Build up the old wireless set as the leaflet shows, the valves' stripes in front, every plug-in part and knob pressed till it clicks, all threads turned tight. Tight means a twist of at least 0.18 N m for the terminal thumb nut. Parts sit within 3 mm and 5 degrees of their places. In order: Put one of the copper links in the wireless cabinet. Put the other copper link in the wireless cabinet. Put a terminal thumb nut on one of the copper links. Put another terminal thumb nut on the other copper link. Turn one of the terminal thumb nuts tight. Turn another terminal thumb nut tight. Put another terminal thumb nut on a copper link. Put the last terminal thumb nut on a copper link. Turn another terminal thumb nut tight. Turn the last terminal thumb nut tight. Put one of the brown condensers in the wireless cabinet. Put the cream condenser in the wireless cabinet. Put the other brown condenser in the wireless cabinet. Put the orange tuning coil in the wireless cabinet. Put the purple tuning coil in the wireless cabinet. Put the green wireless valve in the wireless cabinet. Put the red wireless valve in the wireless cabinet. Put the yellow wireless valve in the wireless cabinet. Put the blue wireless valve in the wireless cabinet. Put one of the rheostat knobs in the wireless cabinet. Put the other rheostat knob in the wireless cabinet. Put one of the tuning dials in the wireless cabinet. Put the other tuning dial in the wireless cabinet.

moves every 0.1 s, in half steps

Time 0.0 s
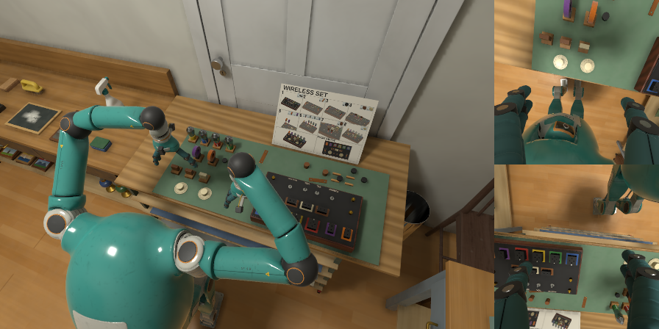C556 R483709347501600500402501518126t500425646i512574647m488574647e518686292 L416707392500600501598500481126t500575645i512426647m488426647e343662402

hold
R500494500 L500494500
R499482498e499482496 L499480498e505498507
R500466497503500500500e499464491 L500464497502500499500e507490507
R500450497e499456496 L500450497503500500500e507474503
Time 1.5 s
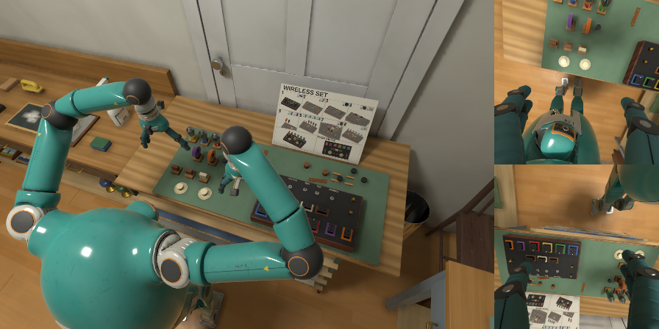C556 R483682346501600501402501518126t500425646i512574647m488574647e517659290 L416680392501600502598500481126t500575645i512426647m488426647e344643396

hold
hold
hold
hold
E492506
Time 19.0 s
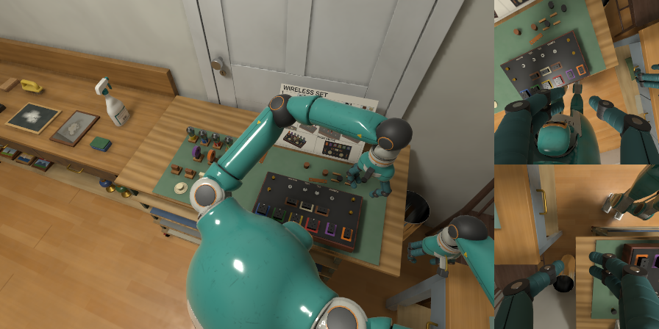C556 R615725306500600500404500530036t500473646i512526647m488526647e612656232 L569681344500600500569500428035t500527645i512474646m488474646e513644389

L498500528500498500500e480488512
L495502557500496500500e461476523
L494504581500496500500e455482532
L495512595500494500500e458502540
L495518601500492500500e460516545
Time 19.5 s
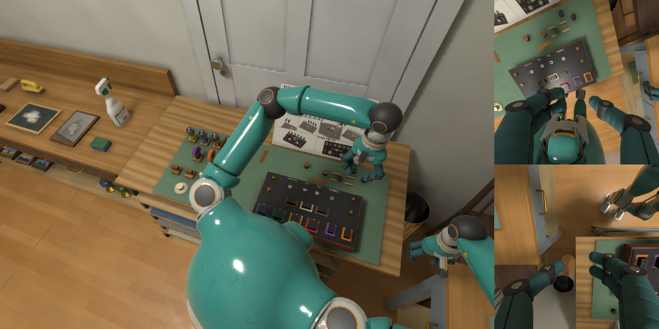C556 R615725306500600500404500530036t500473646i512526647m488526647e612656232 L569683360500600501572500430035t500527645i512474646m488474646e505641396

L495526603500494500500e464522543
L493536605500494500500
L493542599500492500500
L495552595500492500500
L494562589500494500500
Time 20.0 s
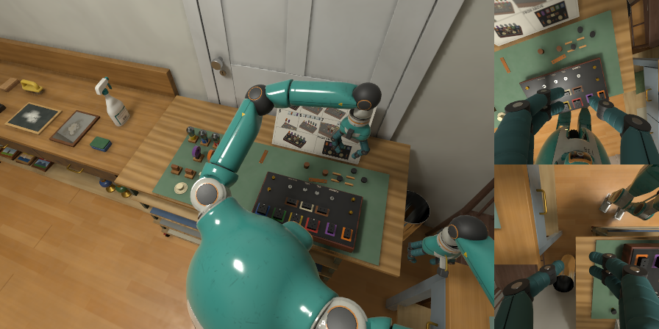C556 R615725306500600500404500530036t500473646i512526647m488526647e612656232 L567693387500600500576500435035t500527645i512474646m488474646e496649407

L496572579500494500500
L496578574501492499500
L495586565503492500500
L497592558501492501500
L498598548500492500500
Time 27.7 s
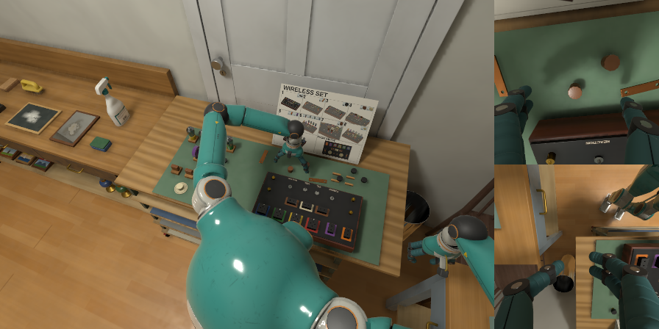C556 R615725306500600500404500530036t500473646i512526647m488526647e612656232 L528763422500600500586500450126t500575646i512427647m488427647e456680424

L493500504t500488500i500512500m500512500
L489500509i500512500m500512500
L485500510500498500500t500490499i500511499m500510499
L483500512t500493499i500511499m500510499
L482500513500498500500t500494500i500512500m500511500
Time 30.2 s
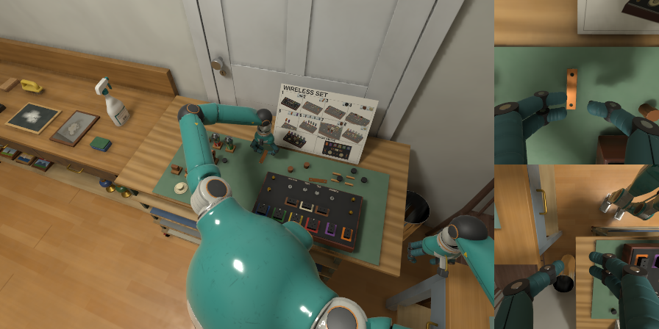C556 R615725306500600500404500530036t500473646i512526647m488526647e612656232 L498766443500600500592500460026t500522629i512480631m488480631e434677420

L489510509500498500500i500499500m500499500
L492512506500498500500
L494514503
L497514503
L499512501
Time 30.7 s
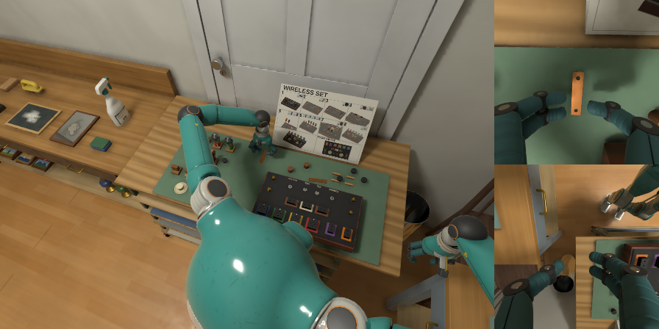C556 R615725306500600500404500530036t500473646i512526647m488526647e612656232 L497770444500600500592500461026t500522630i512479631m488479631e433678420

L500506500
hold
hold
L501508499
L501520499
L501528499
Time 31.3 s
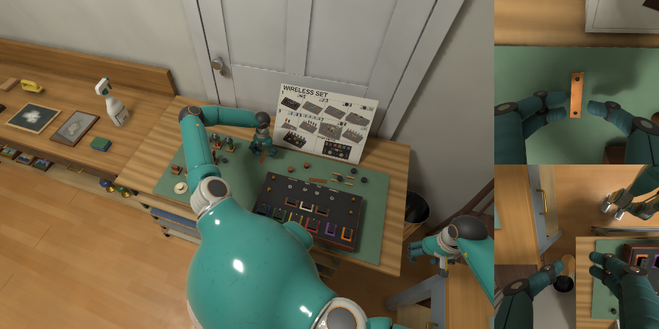C556 R615725306500600500404500530036t500473646i512526647m488526647e612656232 L497772444500600500592500461026t500522630i512479631m488479631e434679421

L500528500503500500500
L500522500
L500514500
L500508500
hold
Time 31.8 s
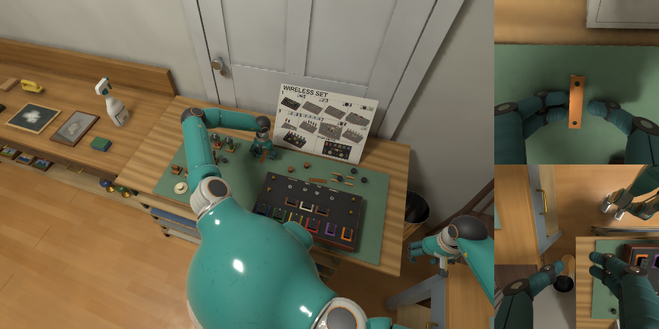C556 R615725306500600500404500530036t500473646i512526647m488526647e612656232 L497777444500600501592500461026t500522629i512479630m488479630e435682421

hold
hold
Lt500495500i500505500m500505500
hold
L497502500
Lt500497500i500505500m500504500
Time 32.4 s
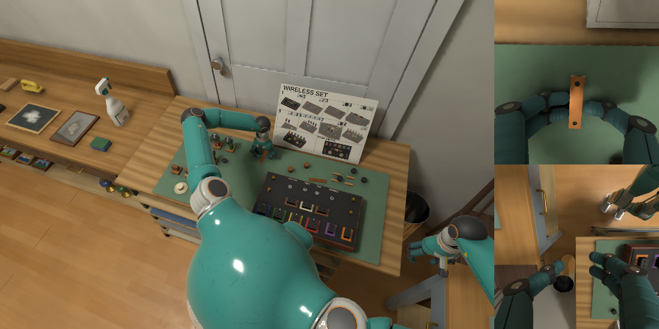C556 R615725306500600500404500530036t500473646i512526647m488526647e612656232 L497777444500600501592500461017t500517629i512484630m488484630e435682421

Lm500504501
Lt500498501i500504501m500504501
Lt500497501i500504501m500504501
Lt500501500i500500499m500501500
Lt500499499i500501499m500502499
L500502500t500498498i500502498m500502498
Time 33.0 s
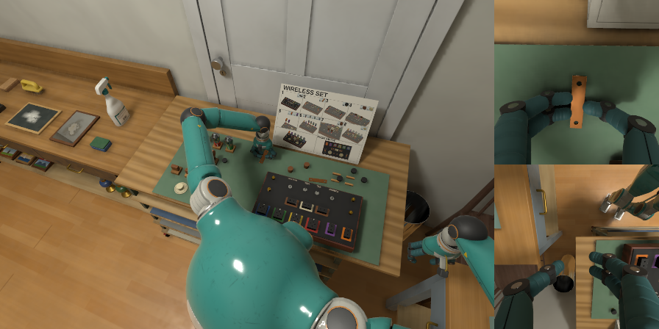C556 R615725306500600500404500530036t500473646i512526647m488526647e612656232 L497777444500600501592500461013t500517629i512487630m488487631e435682421

Lt500496498i500503499m500503498
Lm500503499
L501502499
hold
hold
L500502500
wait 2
L500490500
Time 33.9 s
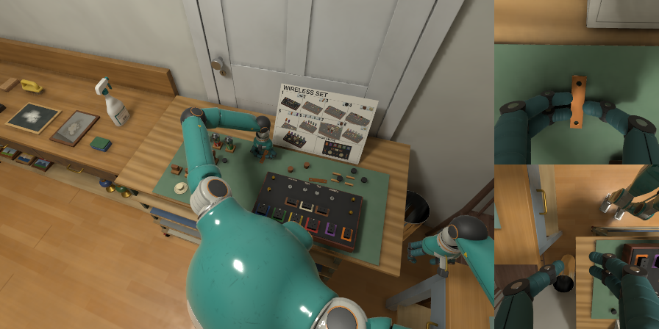C556 R615725306500600500404500530036t500473646i512526647m488526647e612656232 L497777444500600501592500461012t500516629i512487630m488487630e435682421

L500476500
L500458497
L501444490
L505428477497498500500
L508424460
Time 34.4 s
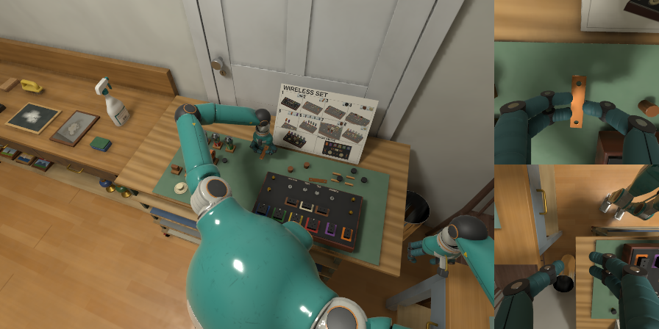C556 R615725306500600500404500530036t500473646i512526647m488526647e612656232 L498762441500600500592500462012t500516629i512487630m488487631e432676420

L509430439499498501500
L511442419
L515458406499498501500
L517470399500496500500
L517484396
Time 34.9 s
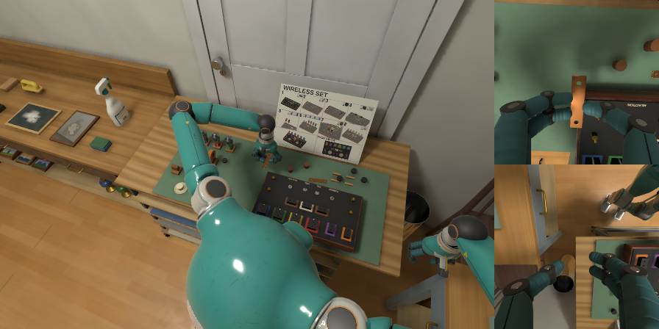C556 R615725306500600500404500530036t500473646i512526647m488526647e612656232 L501749417500600501593500464012t500516629i512487631m488487631e428670418

L517492399499498501500
L515504409e530504512
L513516423497498500500e533508512
L509530450
L504538479
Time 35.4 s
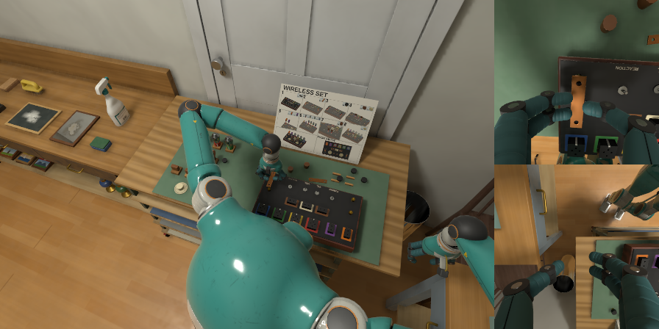C556 R615725306500600500404500530036t500473646i512526647m488526647e612656232 L504752398500600500594500465012t500516629i512487631m488487631e435672420

L500526494
L499510499
hold
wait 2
L499504501503500500500
L499506501
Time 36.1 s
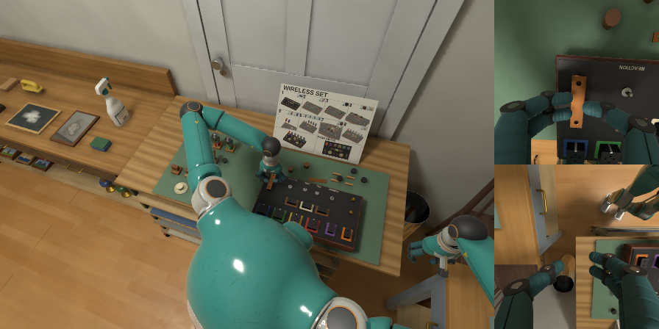C556 R615725306500600500404500530036t500473646i512526647m488526647e612656232 L504756397500600499594500465012t500516629i512487631m488487631e436674421

L500510500503500500500
L500512500
L500512500
L500510500
L500510500
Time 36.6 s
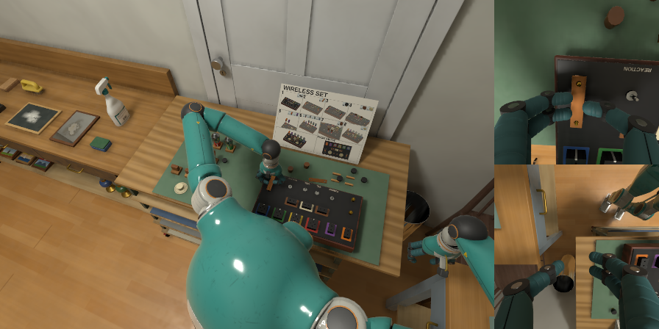C556 R615725306500600500404500530036t500473646i512526647m488526647e612656232 L504759397500600501594500465012t500516629i512487631m488487631e437676421

L500508500
hold
L500502500
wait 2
Lt500498499i500501499m500501499
L500500500t500499500i500501500m500501500
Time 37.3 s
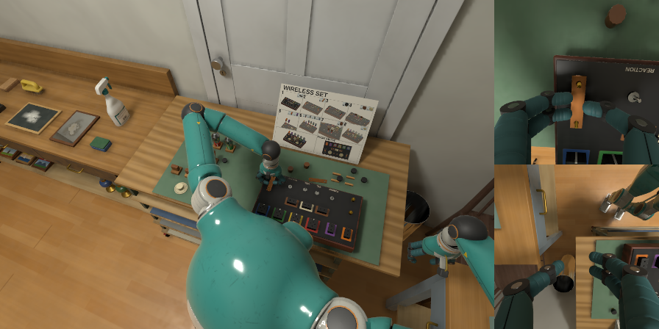C556 R615725306500600500404500530036t500473646i512526647m488526647e612656232 L504760397500600501594500465012t500516629i512487630m488487630e437676421

Lt500502500i500498500m500498500
L500496500t500503500i500497500m500497500
L500482500t500505500i500495500m500495500
L503468500500496500500t500510500i500488500m500488500
L510462504499484499500t500516502i500481503m500481503
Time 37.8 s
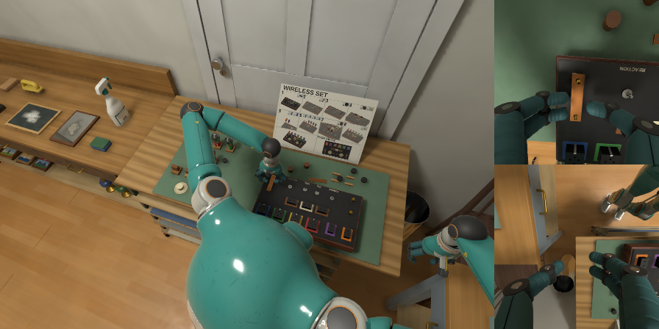C556 R615725306500600500404500530036t500473646i512526647m488526647e612656232 L504756397500600501594500466023t500521629i512482630m488482630e437675421

L517464508499472496500t500517510i500476515m500476515
L527470512499466496500t500523515i500477514m500477514
L536478515499466496500t500525513i500473511m500473511
L540484516499466496500t500528507i500477504m500477504
L540488516500466497500t500523503i500477502m500477502
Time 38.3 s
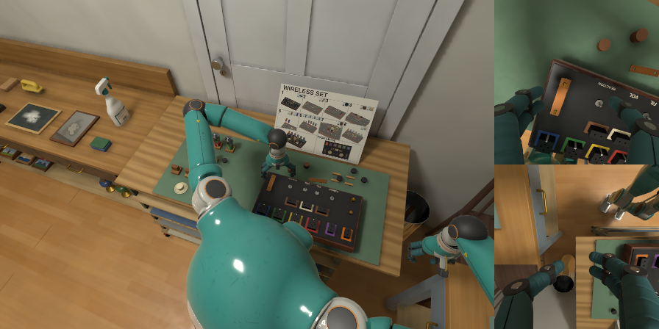C556 R615725306500600500404500530036t500473646i512526647m488526647e612656232 L512749401504600500600496495095t500556646i512444647m488444647e439673422

L540490516501466496500t500516501e528498505
L540492516501466496500t500508500i500489500m500489500e528496505
L538494518501466496500t500505499
L540498516501466496500t500503499
L543494519503466494500
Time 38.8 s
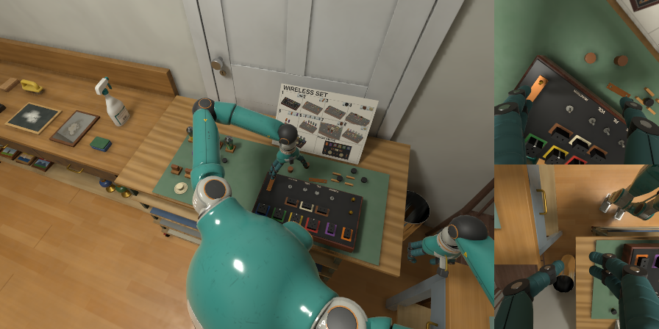C556 R615725307500600500404500530036t500473646i512526647m488526647e612656232 L524747406507600503595492530126t500574646i512426647m488426647e448674423

L541496518501466496500
L540498516501466496500
L540498516501466496500
L540498516501466496500
L541500518503466494500
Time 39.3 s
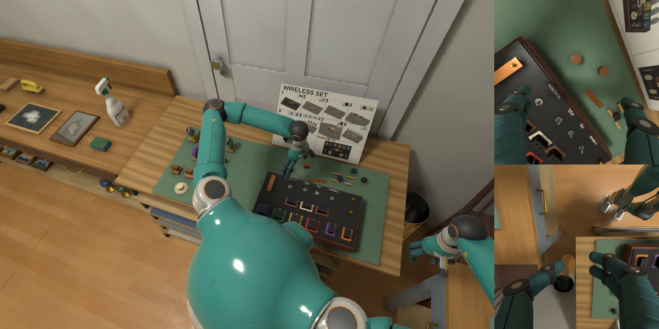C556 R615725306500600500404500530036t500473646i512526647m488526647e612656232 L535746410509599506580489559126t500575646i512426647m488426647e456676424

L541500518504466496500
L541500518503466497500
L540500516503466497500
L540502516504466496500
L540502516506466497500
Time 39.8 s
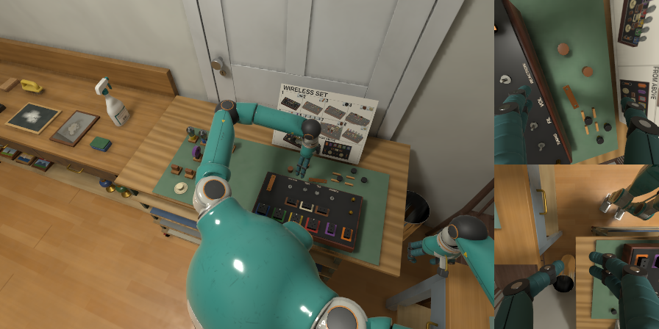C556 R615725306500600500404500530036t500473646i512526647m488526647e612656232 L546746415510599512557484581126t500575646i512426647m488426647e467678424

L540504516504466499500
L541506518504466499500e547502492
L541508518504466499500
L540512516506466497500
L534520514506468497500
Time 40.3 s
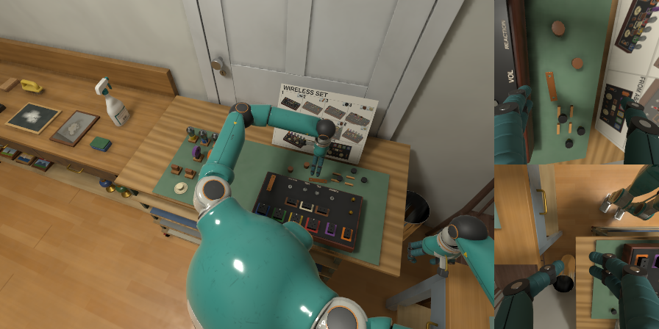C556 R615725306500600500404500530036t500473646i512526647m488526647e612656232 L557749420506598519528480594126t500575646i512426647m488426647e479679421

L523536508503476497500
L510552504501484499500
L501556501
L500544500
L500526500
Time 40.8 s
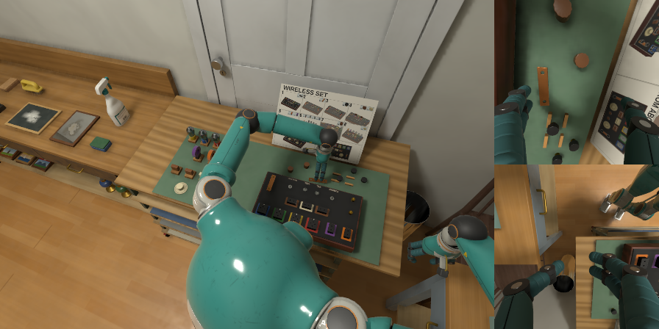C556 R615725307500600500404500530036t500473646i512526647m488526647e612656232 L559761420505598520519479596126t500575646i512426647m488426647e484686420

L500508500
hold
hold
L500508500
L500522500
L500532500
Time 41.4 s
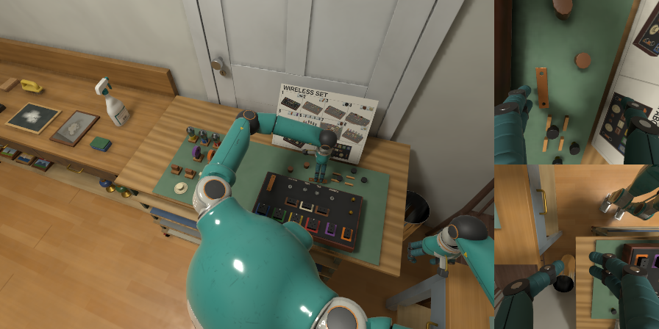C556 R615725306500600500404500530036t500473646i512526647m488526647e612656232 L559763420505598520519479596126t500575646i512426647m488426647e484688420

L500530503
L501526501
L501522501
L499516501501500501500
L499512501i500501500
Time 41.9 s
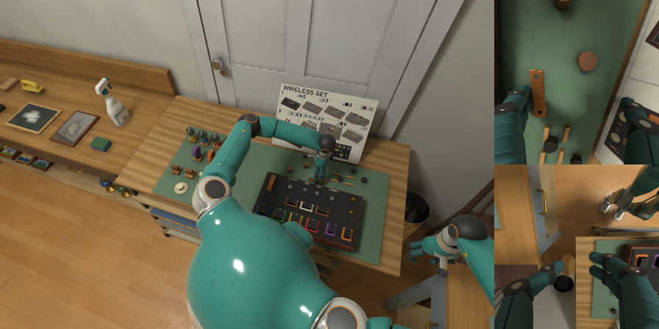C556 R615725306500600500404500530036t500473646i512526647m488526647e612656232 L559769421505598520519480596126t500575646i512425647m488425647e485691419

L499510501m500501500
L499508499
L499506499
Li500502500m500502500
hold
hold
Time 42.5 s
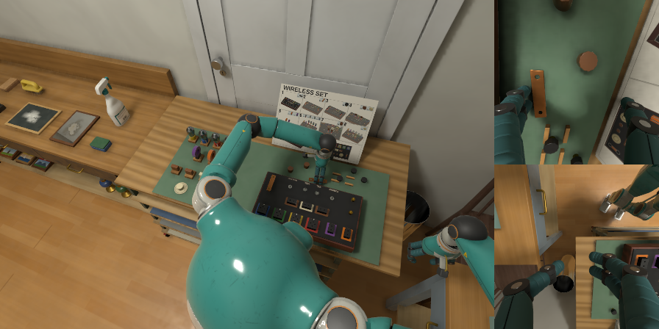C556 R615725306500600500404500530036t500473646i512526647m488526647e612656232 L559769421504598519519481596126t500575646i512426646m488426646e485691419

hold
L500504503
L500504508i500502501m500502501
L502504513
L502502516i500503502m500503502
L502502518
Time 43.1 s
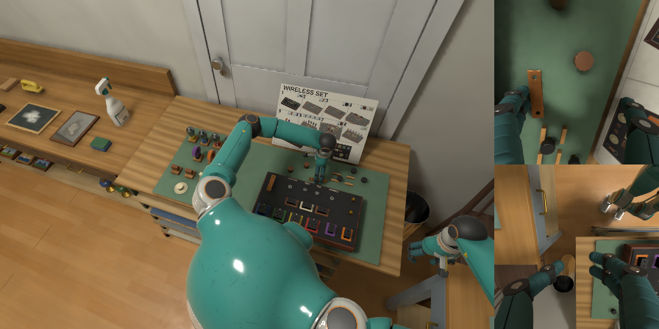C556 R615725306500600500404500530036t500473646i512526647m488526647e612656232 L560769422504598519519480596126t500575646i512424645m488424645e485692419

L503502523i500504503m500504503
L503502523i500505502m500505502
L505502521
L503502517i500505502m500506502
hold
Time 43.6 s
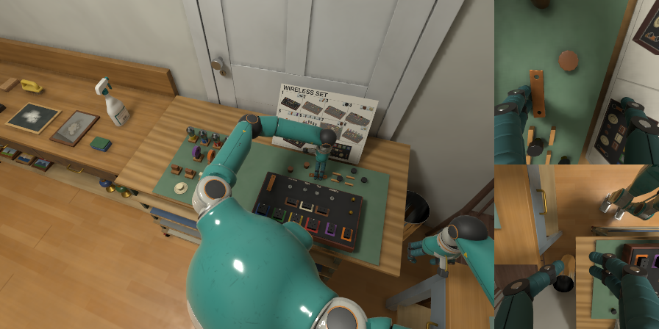C556 R615725306500600500404500530036t500473646i512526647m488526647e612656232 L561769427504598519519480596126t500575646i512426647m488426647e486692419

hold
Li500504501
hold
L500500503t500492500i500509500m500509500
L500494503t500488500i500512500m500512500
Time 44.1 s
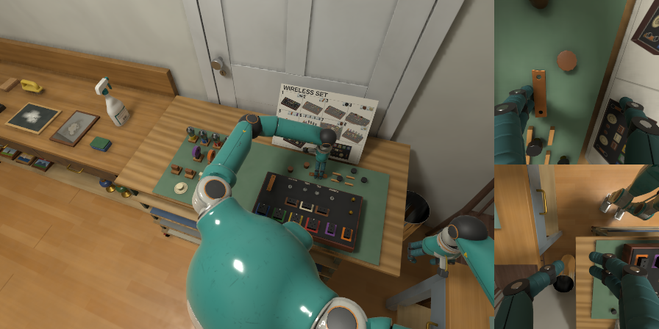C556 R615725306500600500404500530036t500473646i512526647m488526647e612656232 L560769428504598520519480596122t500570646i512432648m488431647e486692419

L500488503t500489499i500510499
L500484500t500491499i500509499m500510499
L500482500t500493499i500510499m500510499
L500482500t500494500i500512500m500511500
L500478500t500494500i500512500m500512500
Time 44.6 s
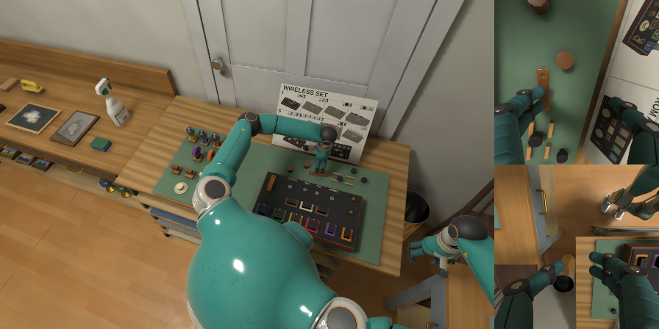C556 R615725306500600500404500530036t500473646i512526647m488526647e612656232 L561765428504598521519479596094t500558645i512447646m488447647e485689419

L500476500t500493500i500513496m500512496
L500474500t500492500i500512492m500512493
L500474500t500492500i500513485m500513486
L500472500t500491497i500511487m500512487
L501468499t500491494i500510492m500511491
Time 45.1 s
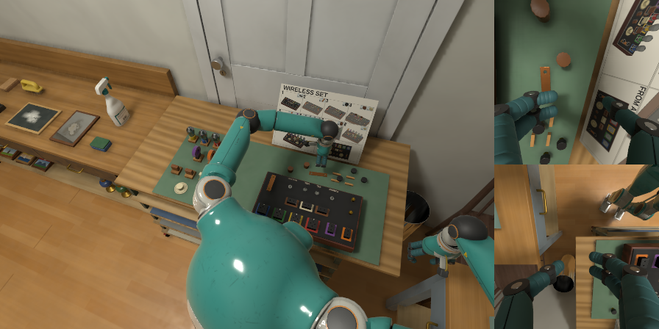C556 R615725306500600500404500530036t500473646i512526647m488526647e612656232 L560758428504598521519479596062t500547645i512468633m488467634e484686420

L500470494497500500500t500491490i500510497m500510496
L498478484494500500500t500487487i500505500m500506499
L498490473493500502500t500489490i500505500m500505500
L498500468492500503500t500491494i500504500m500504500
L499510466490502502500t500494498
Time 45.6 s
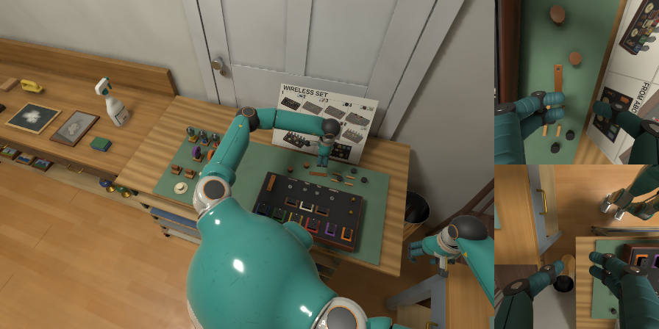C556 R615725306500600500404500530036t500473646i512526647m488526647e612656232 L560753422503599515519485597034t500529630i512478631m488478631e484684420

L498516468490502502500t500495500
L500522472490500502500t500494500
L500526477493500502500t500495499
L500528483493500502500t500497500
L500528486493500502500t500500499i500502499m500501499
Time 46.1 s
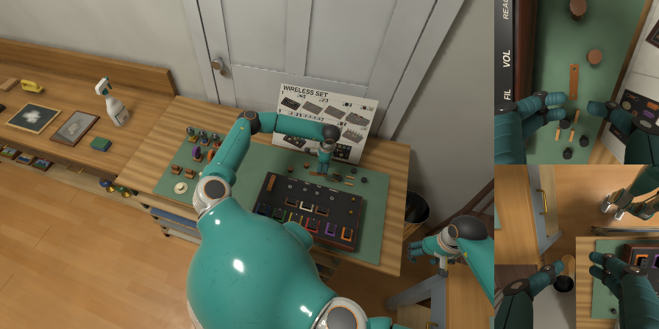C556 R615725306500600500404500530036t500473646i512526647m488526647e612656232 L560759416502600508520491598026t500522629i512479631m488479630e485687419

L500526492493500502500t500500501i500501500m500500501
L500526494494500500500i500500501m500500501
L500524497494500500500i500499500m500500501
L500524497494500500500
L501520499496500501500
